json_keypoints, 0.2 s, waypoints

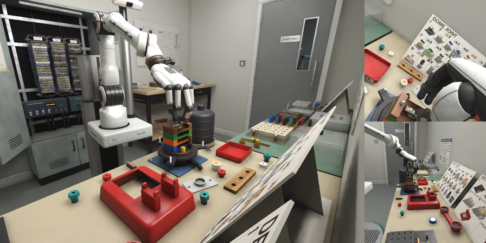R 607 48 180, 5 1 -100, 99 12 5, 19, tips 21 46 176, 34 87 178, 9 87 178, -14 57 94, -30 55 85. Base. Camera 1123 -361 361, -74 61 -29, 63 77 1
{"arm": {"points": [600.8, 47.4, 300.1, 587.6, 46.1, 179.2, 626.6, 50.9, 181.3], "thumb": [21.4, 46.2, 176.3], "index": [33.6, 87.1, 178.2], "middle": [8.9, 86.8, 177.9], "ring": [-14.1, 56.9, 93.9], "little": [-30.4, 55.3, 85.1]}, "base": [0.0, 0.0, 0.000]}

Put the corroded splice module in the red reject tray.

{"arm": {"points": [596.9, 49.0, 297.4, 583.3, 47.4, 176.6, 622.5, 52.3, 178.6], "thumb": [21.6, 46.5, 176.3], "index": [33.7, 87.3, 178.2], "middle": [8.9, 86.2, 177.7], "ring": [-14.1, 56.9, 93.6], "little": [-30.0, 55.3, 85.5]}}
